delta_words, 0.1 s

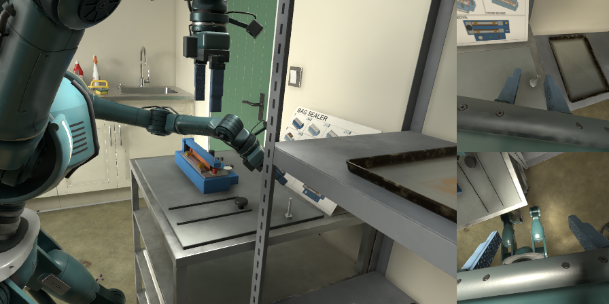R -36 98 611, 0 100 0, 31 0 -95, 110. L 171 349 846, 75 66 -2, 2 -5 -100, 38. Base. Camera 481, 2 31 95, 100 -5 0

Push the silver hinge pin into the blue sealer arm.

L right 23 down 39 near 18 tipaway 2 cw 6 tipright 1 B500500500
